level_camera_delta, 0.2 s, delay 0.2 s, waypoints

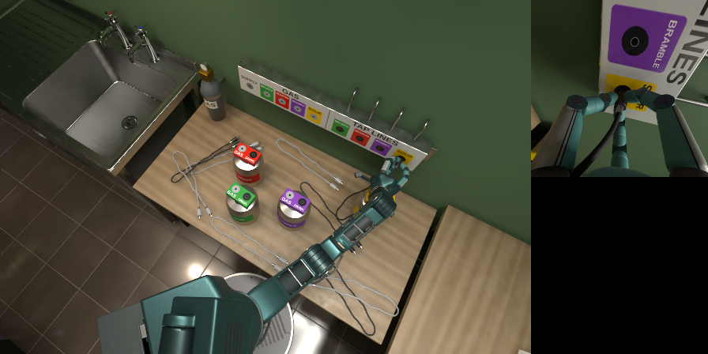R 445 1005 491, 61 15 78, 36 -93 -10, 11, tips 0 -12 150, 15 9 150, -11 6 149. Base. Camera 1293, -2 91 41, 100 2 0

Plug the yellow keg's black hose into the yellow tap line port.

R502492510502499499534t500537469i457475454m542476452 B500500499
